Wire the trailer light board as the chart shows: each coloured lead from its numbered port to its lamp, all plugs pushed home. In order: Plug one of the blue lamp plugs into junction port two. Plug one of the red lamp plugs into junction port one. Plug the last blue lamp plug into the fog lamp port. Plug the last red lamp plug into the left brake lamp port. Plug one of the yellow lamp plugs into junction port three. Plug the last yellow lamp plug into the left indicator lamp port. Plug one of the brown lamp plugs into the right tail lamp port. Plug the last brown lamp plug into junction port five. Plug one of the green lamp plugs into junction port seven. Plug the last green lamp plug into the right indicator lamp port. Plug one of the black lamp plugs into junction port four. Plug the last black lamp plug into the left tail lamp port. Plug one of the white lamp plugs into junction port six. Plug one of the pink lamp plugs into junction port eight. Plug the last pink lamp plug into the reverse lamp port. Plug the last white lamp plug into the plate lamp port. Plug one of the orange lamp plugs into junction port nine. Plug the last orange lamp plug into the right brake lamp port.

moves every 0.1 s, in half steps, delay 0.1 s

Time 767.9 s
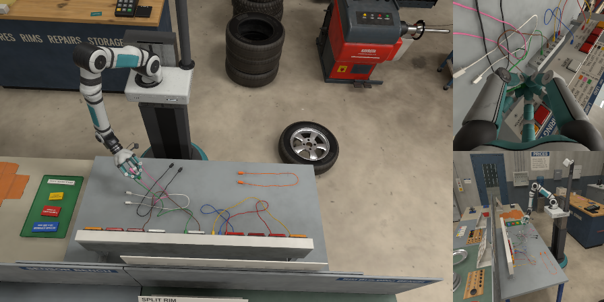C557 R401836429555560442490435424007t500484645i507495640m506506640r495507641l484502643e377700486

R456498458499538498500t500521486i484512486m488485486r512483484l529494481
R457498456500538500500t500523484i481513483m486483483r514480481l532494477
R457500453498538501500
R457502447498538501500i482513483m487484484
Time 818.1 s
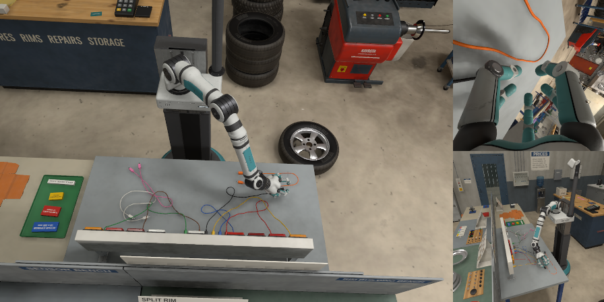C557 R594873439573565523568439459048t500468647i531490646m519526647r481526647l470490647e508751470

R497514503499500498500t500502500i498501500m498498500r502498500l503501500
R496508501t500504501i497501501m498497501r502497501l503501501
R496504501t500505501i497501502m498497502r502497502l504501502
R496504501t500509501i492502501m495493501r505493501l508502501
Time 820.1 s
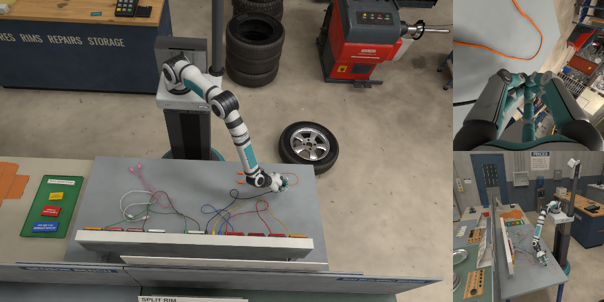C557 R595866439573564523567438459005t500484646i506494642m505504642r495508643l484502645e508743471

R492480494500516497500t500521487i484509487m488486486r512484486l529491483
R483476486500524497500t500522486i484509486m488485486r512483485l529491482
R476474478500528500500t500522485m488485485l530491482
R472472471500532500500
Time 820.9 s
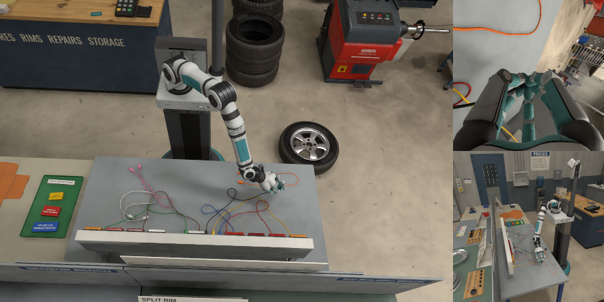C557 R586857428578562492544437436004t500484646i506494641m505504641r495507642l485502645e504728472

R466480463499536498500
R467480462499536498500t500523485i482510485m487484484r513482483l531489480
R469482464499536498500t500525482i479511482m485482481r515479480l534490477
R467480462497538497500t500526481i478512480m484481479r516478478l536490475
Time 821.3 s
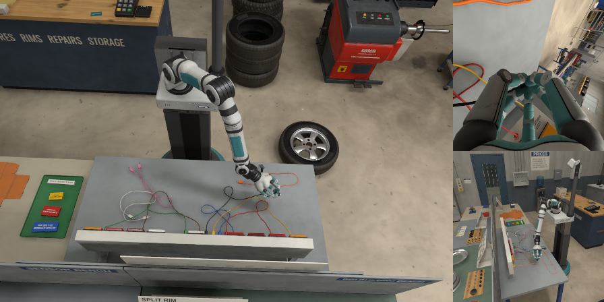C557 R579853418573561471524436427004t500484646i506494641m504504641r495507642l485502645e503723473

R467482462499538498500
R469480461499536498500
R469480458497536497500
R468484459499538498500
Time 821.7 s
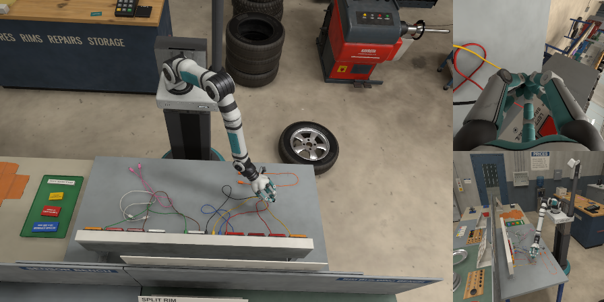C557 R572849409563560451502436424004t500484646i506493641m504503641r495507642l485502645e502720475

R468484459497538500500
R469482458497536500500l536489475
R469482455497536500500
R469484455497538500500
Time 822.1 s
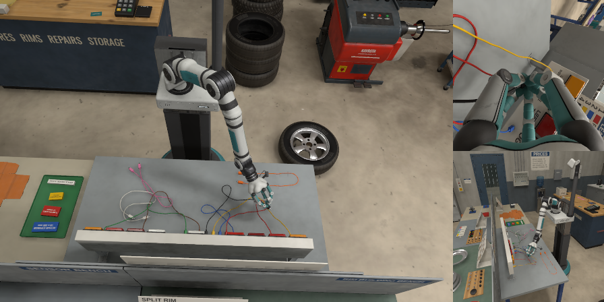C557 R565846398548559435480435427004t500484646i506493641m504503641r495507642l485502645e503719476

R469484455496538498500
R469486455496536498500t500527481l536488475
R471486451497536500500
R471486451497538500500
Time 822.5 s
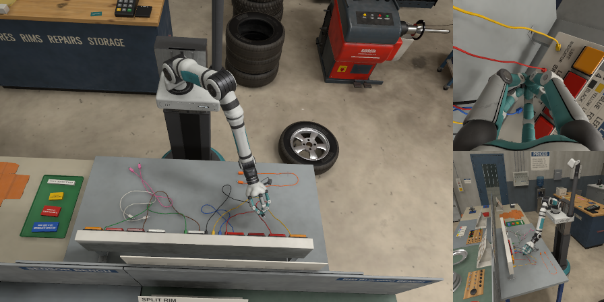C557 R557843388528557423461434436004t500484646i506493641m504503641r495507642l485502645e504721476

R471486451497538500500l536487475
R473488450497536500500
R473490447497536500500
R474494448497534500500
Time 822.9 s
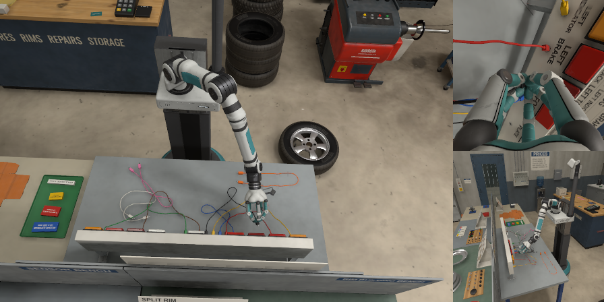C557 R551841376506556417445433451004t500484646i506493641m504503641r495507642l485502645e505726474

R480496452497530500500l536485475
R486500459498524501500
R491502468498518501500
R494500484
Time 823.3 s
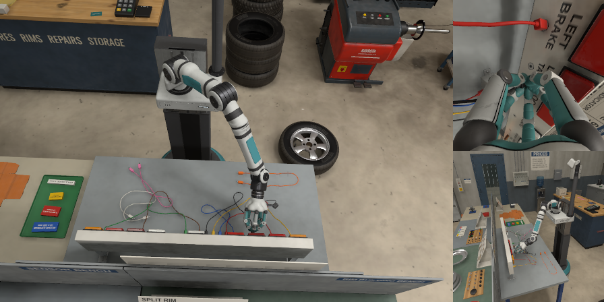C557 R547841365488555417436432464004t500484646i506493641m504503641r495507642l485502645e506735471

R495496497499502498500
hold
hold
R503506500
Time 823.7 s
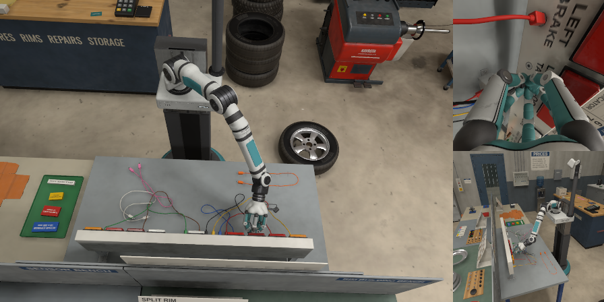C557 R546841364487555417435432466004t500484646i506493641m504503641r495507642l485502645e506736471

R506516495
R506518492
R505512490
R502508490
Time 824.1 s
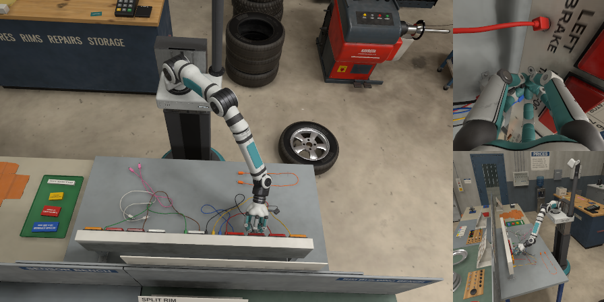C557 R548845362487555417435432466004t500484646i506493641m504503641r495507642l485502645e507741470

R501504492
R499502493
R498498491
R498496494
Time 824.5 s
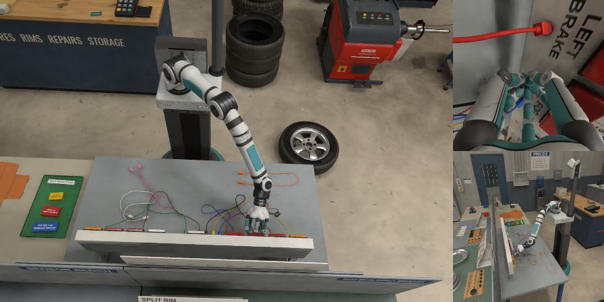C557 R549846359487555417435432466004t500484646i506493641m504503641r495507642l485502645e507744469

R497498497
R497498500
hold
hold
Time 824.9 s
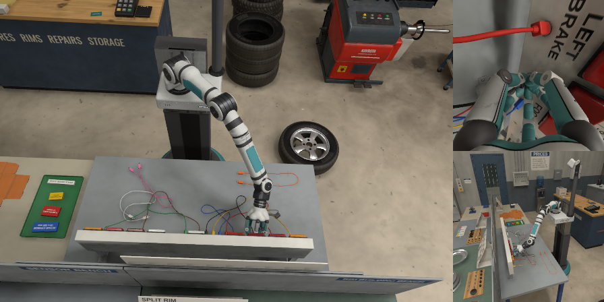C557 R548846358487555417435432466004t500484646i506493641m504503641r495507642l485502645e507745469

R497496497
R498496494
R498498494497500500500
R498498491496500501500t499527480
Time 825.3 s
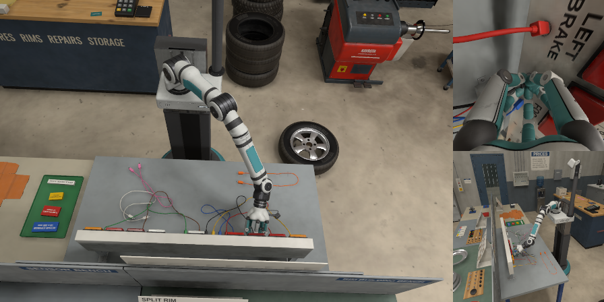C557 R548846358487555417435432466003t500484646i506493641m504503641r495507642l485502645e507746469

R498498486496498501500
R498498483
R497498481497500500500
R497498481
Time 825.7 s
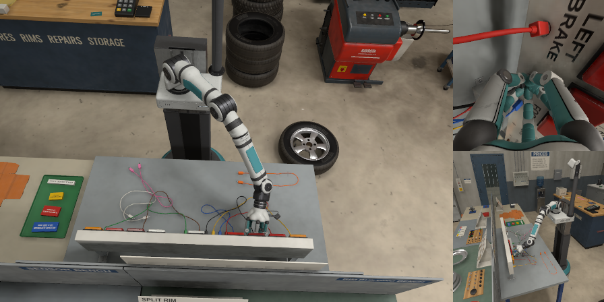C557 R548847356487553416435431467003t500484646i506493641m504503641r495507642l485502645e506748469

R498498486t500526482l535502473
hold
R498498494
R497496503
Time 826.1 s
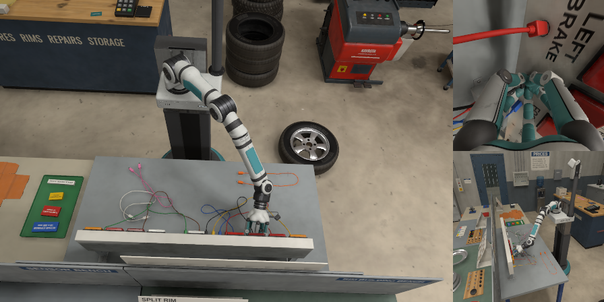C557 R548847356486553416435431467003t500484646i506493641m504503641r495507643l485502645e506748469

R497496505502500499500
R497496508
R497496508
hold
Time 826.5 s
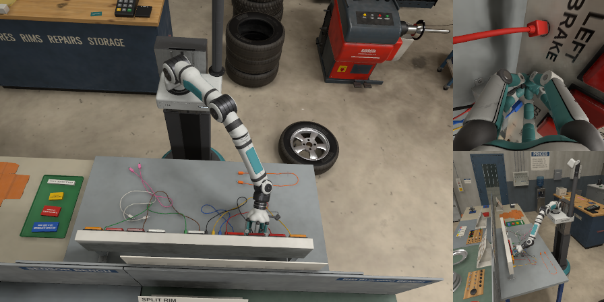C557 R548847356486554417435432466004t500484646i506493641m504503641r495508643l485503645e506746469

hold
R497494503t500514492i488507491m492490491r508488490l519501489
R497494500t500499500i499500500m499500500r500499500l500500501
R497492500502500499500i501500500m500501500r500501500l499500500
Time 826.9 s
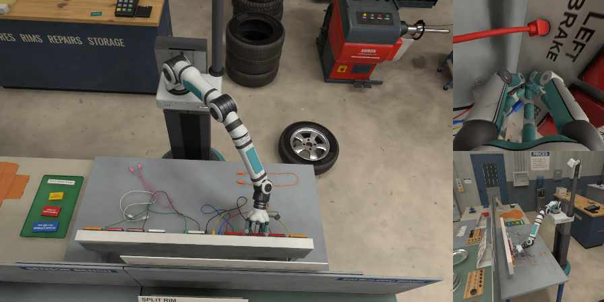C557 R548847356486554417435432466005t500484646i506493641m505504642r495508643l485503645e506746469

R498490501
R498490504500500500500t500499499i506500501m503506501r497504500l498496499
R499488508t500502499i503502501m502504501r499501500l502497499
R497486515t500499499i505501502m504507502r498503501l499496500
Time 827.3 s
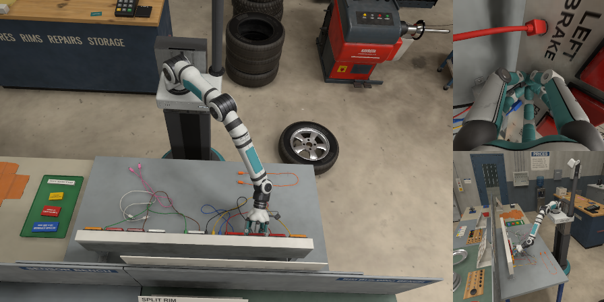C557 R548846357487554417435432466011t500480647i509492642m506506642r493511644l481502646e506745469

R497486521t500495499i509499502m508512503r495506501l495494500
R498484531500498500500t500489500i513498503m510515503r493509502l490492501
R498480541500494500500t500488501i516497503m509513503r491511502l489492501
R491474558500488500500t500491501i513498502m507510502r492510502l491494501
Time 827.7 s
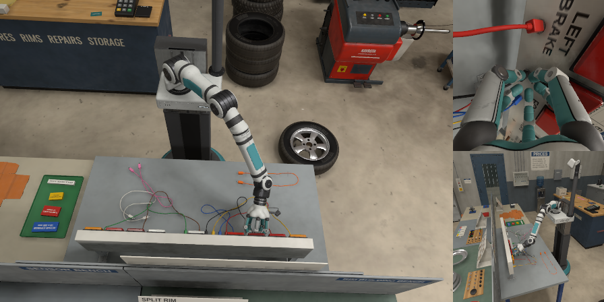C557 R549842362488554417435432465032t500473646i520492645m514519645r487518645l475495646e507737471

R479472571501484502500t500496500
R451474571503480500500i505499500
R423478567502476499500
R402488552503476500500
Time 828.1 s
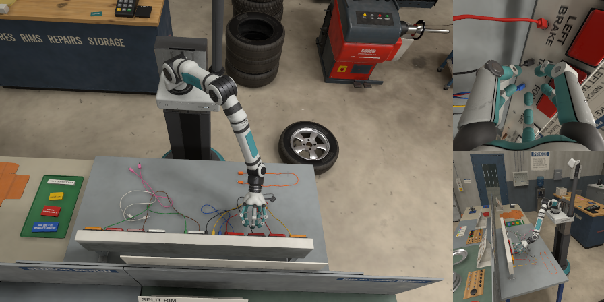C557 R542837376499555416441432456049t500467646i530490646m520526647r481526647l469490647e501718475

R394496539503476500500
R390500529503478500500
R389502524503480500500
R388504520501480502500
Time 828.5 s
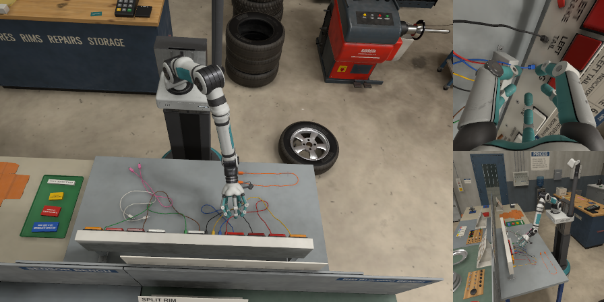C557 R519836384514556419450433445049t500467646i531489646m520526647r481526647l468490647e486708471

R388506514501480502500
R389506511503480500500
R389506511503480500500
R389506511502480499500
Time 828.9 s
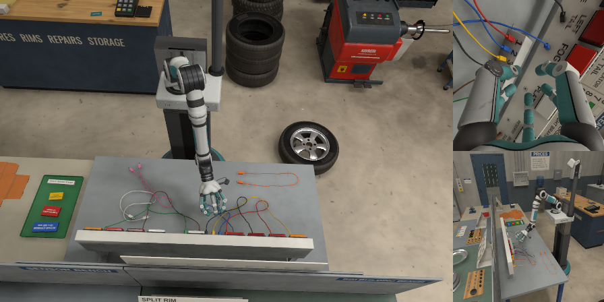C557 R495838387526558423459434437049t500467646i531489646m520526647r481526647l468490647e467705466

R390508510500480500500
R390510507501482502500
R390508507503482500500
R390510507503480500500
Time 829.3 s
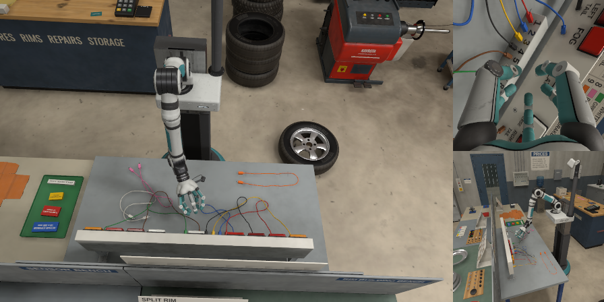C557 R471840389537559428469434431049t500467646i531489646m520526647r481526647l468490647e446706463

R390510507501480502500
R390512507501480502500
R390512505501480502500
R392512506503480503500
